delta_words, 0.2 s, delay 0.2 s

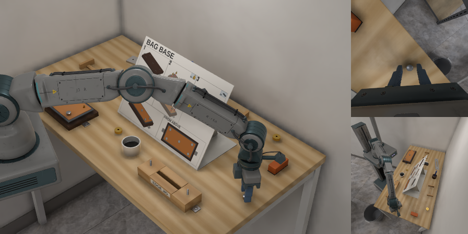R 216 1180 1136, 0 100 -1, 9 -1 -100, 35. Base. Camera 1202, 0 62 79, 100 0 0

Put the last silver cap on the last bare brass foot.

R down 8 tipaway 0 B500500500
